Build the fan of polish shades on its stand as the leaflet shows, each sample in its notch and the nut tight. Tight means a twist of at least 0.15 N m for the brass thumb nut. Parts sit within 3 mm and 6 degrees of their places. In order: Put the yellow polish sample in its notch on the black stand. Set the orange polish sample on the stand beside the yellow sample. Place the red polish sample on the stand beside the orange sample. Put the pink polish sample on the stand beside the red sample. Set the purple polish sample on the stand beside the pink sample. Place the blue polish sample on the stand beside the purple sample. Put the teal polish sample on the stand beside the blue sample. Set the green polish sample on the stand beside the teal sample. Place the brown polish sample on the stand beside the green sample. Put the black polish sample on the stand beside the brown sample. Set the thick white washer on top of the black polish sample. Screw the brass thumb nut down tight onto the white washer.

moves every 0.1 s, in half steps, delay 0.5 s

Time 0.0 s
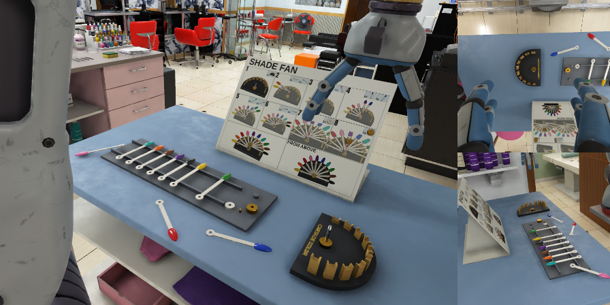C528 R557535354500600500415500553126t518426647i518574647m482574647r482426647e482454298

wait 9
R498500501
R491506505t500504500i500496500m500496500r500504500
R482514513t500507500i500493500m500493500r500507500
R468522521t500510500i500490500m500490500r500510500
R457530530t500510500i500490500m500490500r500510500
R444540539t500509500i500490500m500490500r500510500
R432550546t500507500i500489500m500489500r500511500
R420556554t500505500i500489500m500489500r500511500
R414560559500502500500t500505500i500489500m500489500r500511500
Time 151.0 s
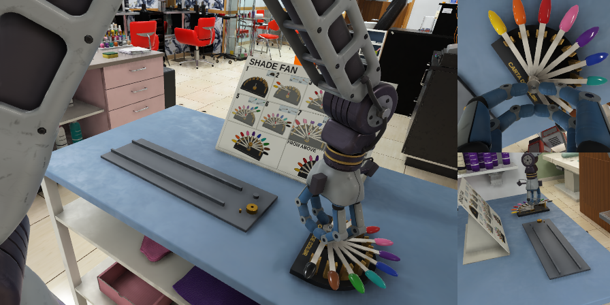C528 R554591354500600499548499412014t518485631i518515631m482506629r482494629e489466323

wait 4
R501504502
hold
R500506500
R500504500
R500506500
hold
hold
hold
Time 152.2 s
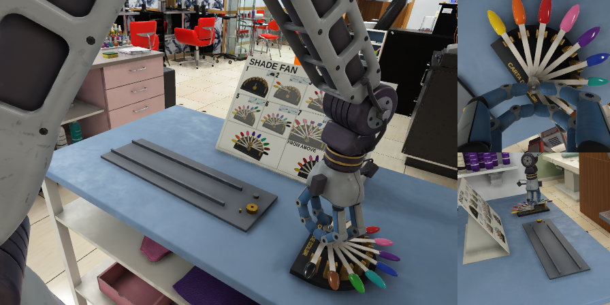C528 R554591354500600499548499412014t518485631i518515631m482506629r482494629e489467323

Rt500502499i500495498m500498499
Rt500501500i500498500m500499500r500501500
Rt500499500i500501500m500501500r500499500
hold
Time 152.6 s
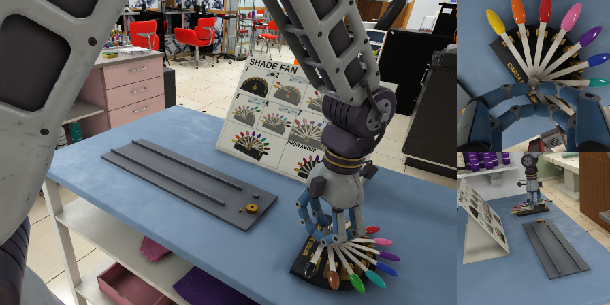C528 R554592354500600499548499412014t518485631i518515631m482506629r482494629e489467323

Rt500498500i500502500m500501500r500499500
Ri500502500m500501500r500499500
Rt500496500i500505500m500509501r500491501
Rt500494500i500507500m500513501r500487501
Rt500491501i500510500m500515501r500485501
Rt500494500i500507499
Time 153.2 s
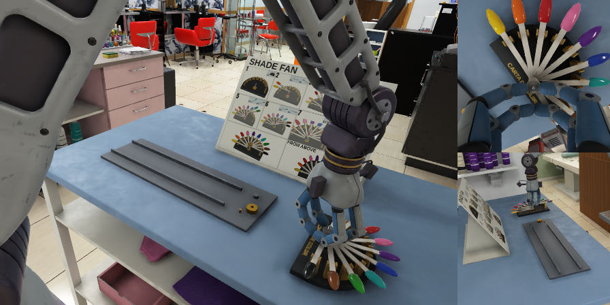C528 R554592354500600499548499412015t518484631i518516631m482508629r482493630e489467323

Rt500498500i500503499r500494500
Ri500499500
Ri500498500
hold
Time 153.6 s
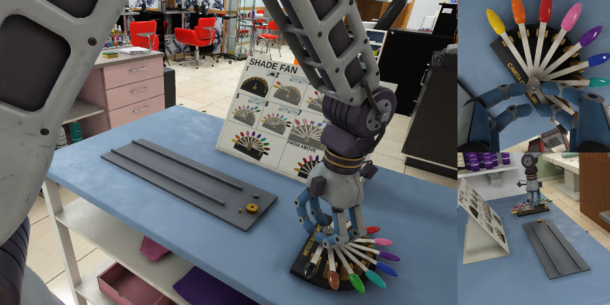C528 R554592354500600499548499412026t518479631i518521631m482516630r482484631e489467323

hold
R500494500
R500488500
R500482500
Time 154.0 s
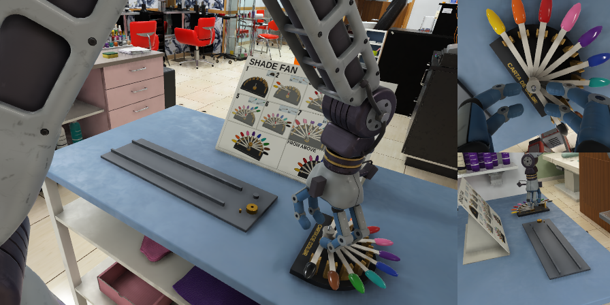C528 R554592354500600499548499412033t518476631i518525631m482524631r482476631e490467323

R498476501502498499500
R494468505502486499500
R486466512500470500500
R477478522498448501500
R467492530500430500500
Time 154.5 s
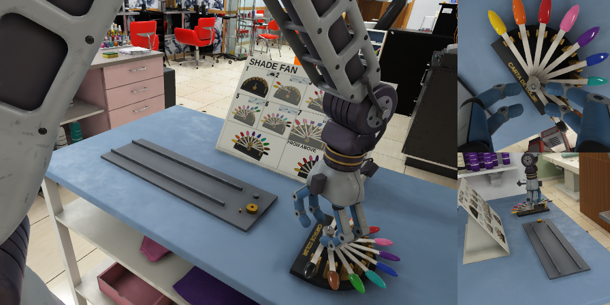C528 R554590354500600499548499412033t518476631i518525631m482524631r482476631e488466323

R460504536501414502500
R457506539501406502500
R456510541500402500500
R454508541500402500500
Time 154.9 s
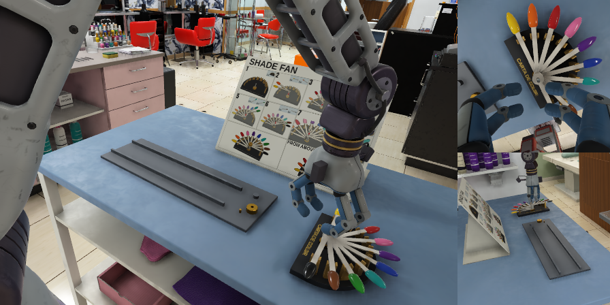C528 R551584356500600500565499424033t518476631i518525631m482524631r482476631e484464322

R454510541500402500500
R455510540500402500500
R460514536500408500500
R464516532501418502500
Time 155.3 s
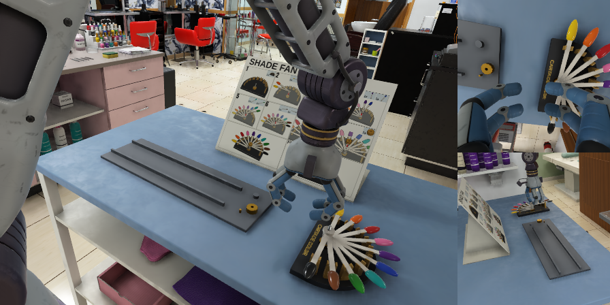C528 R543585364500600500598500479033t518476631i518525631m482524631r482476631e480463325

R471518527501432502500
R475520520500448500500
R485524513500468500500
R492524506500484500500
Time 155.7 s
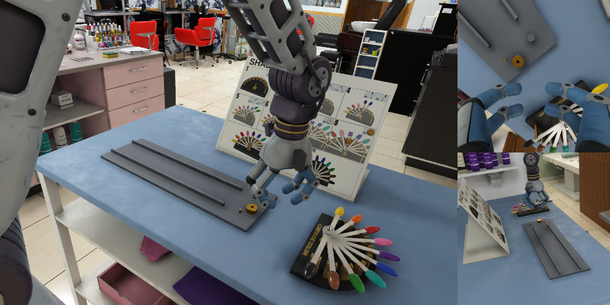C528 R533587373501600500588499547033t518476631i518525631m482524631r482476631e476462328

R497516503
hold
hold
hold
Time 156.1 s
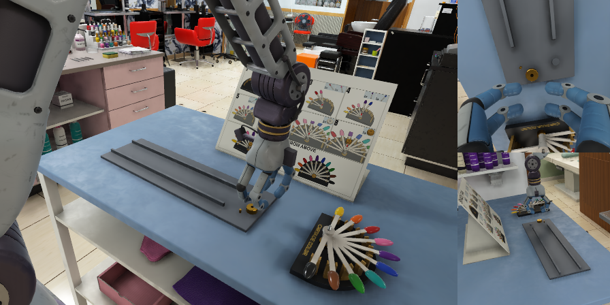C528 R528592377500600500564500577033t518476631i518525631m482524631r482476631e476463332

R500494500
R500486500
R500474500
R501466502500498500500
R501462502500490500500
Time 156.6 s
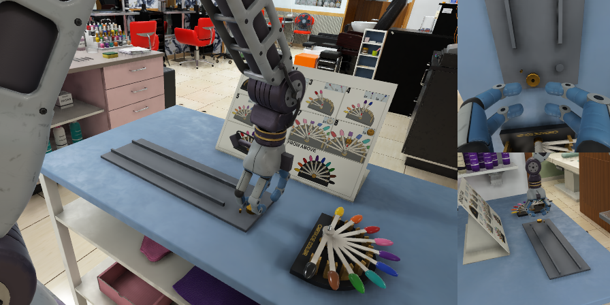C528 R528594377501600500562500579033t518476631i518525631m482524631r482476631e477464333

R500466503498478501500
R501482504498460501500
R502500509500444500500
R502514509500436500500
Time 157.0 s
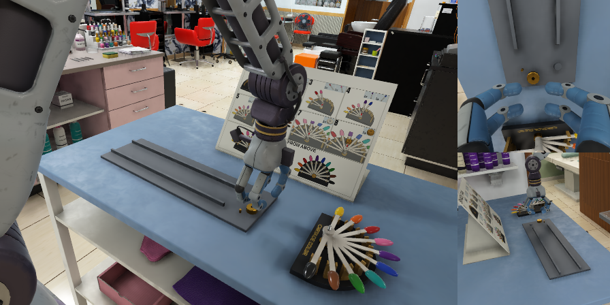C528 R528589377501600500561499579033t518476631i518525631m482524631r482476631e475462330

R501520510500434500500
R502528509500444500500
R501532507500456500500
R500530503500474500500
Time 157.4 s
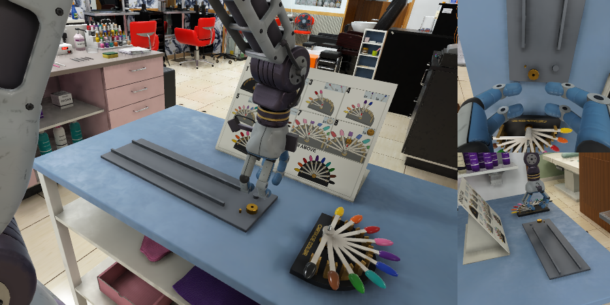C528 R528585378500600500538500592033t518476631i518525631m482524631r482476631e473462330

R500524503500488500500
R500516500
hold
hold
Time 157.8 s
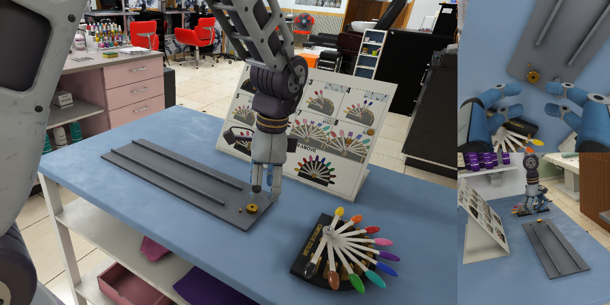C528 R528590380500600500499500600033t518476631i518525631m482524631r482476631e476464333

hold
R500508500
R500516500
R500524500
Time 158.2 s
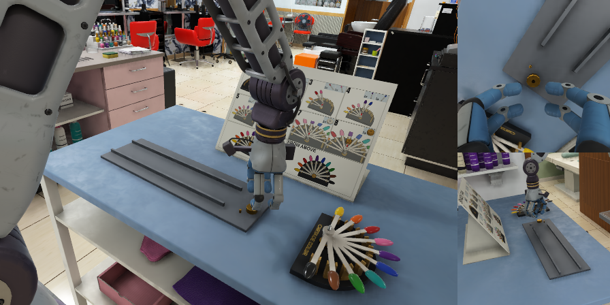C528 R528594380500600500493500600033t518476631i518525631m482524631r482476631e478465334

R500524500
R500524500
R500522500
R500520500
R500516500
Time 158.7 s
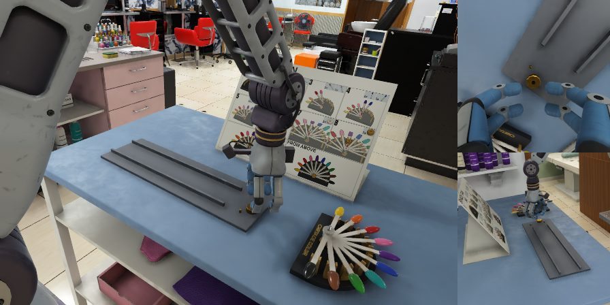C528 R528596380500600500493500600033t518476631i518525631m482524631r482476631e479466336

R500510500
R500506500
hold
hold
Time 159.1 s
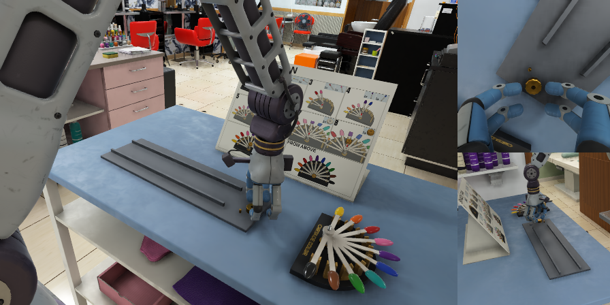C528 R528601380500600500493500600033t518476631i518525631m482524631r482476631e481468338

Rt500503500i500497500m500496500r500504500
Rt500505500i500495500m500495500r500505500
R500502500r500505500
Ri500495500m500495500r500505500
Rt500502500i500495500m500495500r500505500
Rt500503500i500499500m500495500r500505500
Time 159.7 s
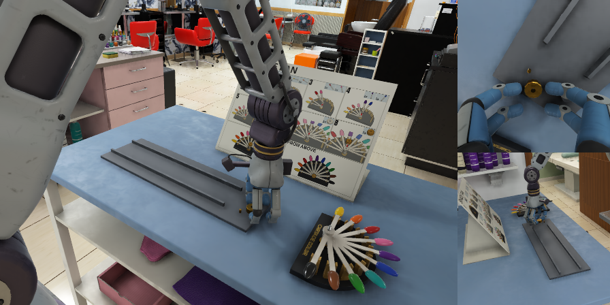C528 R528603380500600500493500600032t518476631i518524631m482524631r482476631e482468338

Rt500498500i500501500m500495500r500505500
Rm500495500r500505500
Rm500495500r500505500
Rm500495500r500505500
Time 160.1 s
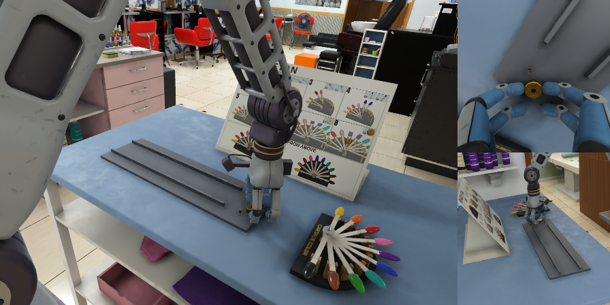C528 R528603380500600500493500600023t518480631i518519631m482518631r482482631e482468338

Rm500495500r500505500
Rm500495500r500505500
Rm500495500r500505500
Rt500504499i500498499m500499499r500502498
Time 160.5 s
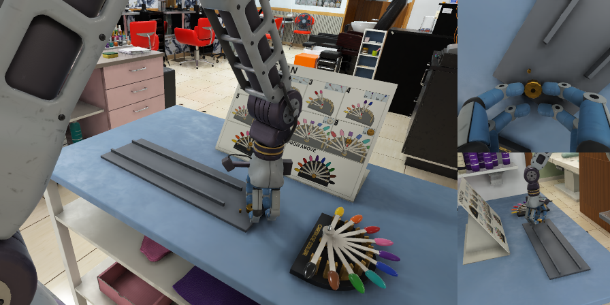C528 R528603380500600500493500600025t518479631i518520630m482512631r482488631e482468338

Rt500506499i500494498m500497497r500504497
Rt500508497i500491496m500494495r500507494
hold
Rt500507497i500490496m500492496r500508496
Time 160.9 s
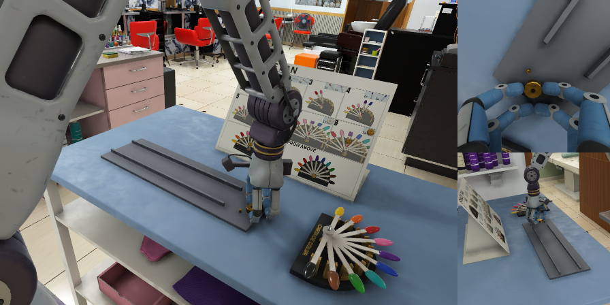C528 R528603380500600500493500600025t518479630i518520630m482507631r482493631e482468338

hold
hold
R500496500r500507496
R500492500
R500484500
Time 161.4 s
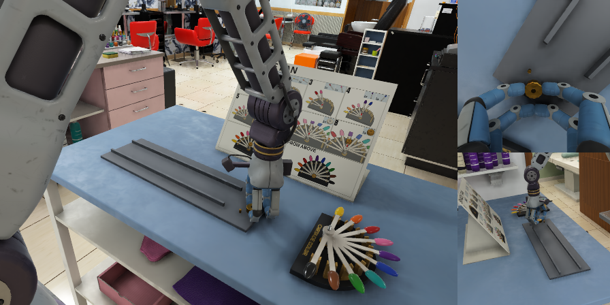C528 R528603380500600500493500600020t518482630i518519630m482506629r482494629e482468338

R500476500t500505499i500493498m500495498r500505498
R500460500t500503499i500495499m500497499r500503499
R503446497501496502500
R514438488501474502500
R529442479500448500500
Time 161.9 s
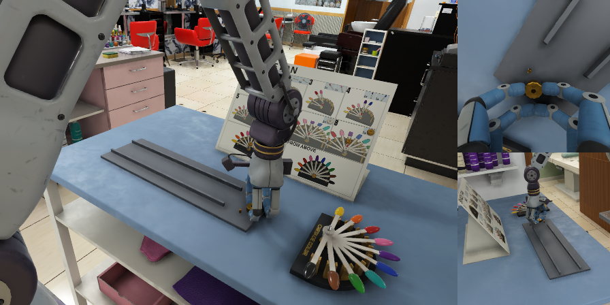C528 R528602380500600500493500600020t518482630i518519630m482506630r482495630e481468338

R544458471500426500500t500504498i500494497
R551476465500414500500i500493497m500496498r500504498
R555488462500408500500t500505497i500492496m500495497r500505496
R555492462499406498500i500491496m500494496r500506496
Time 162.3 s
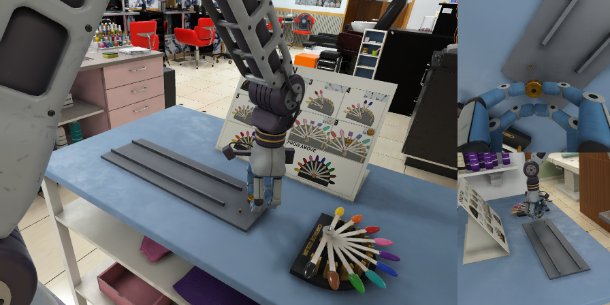C528 R529593380500600500490500600021t518482631i518519631m482506630r482494630e477464333

R556496464499406498500t500506497m500493496r500507496
R553496464499408498500i500490496r500507496
R549498465500414500500
R544500469500424500500t500506497
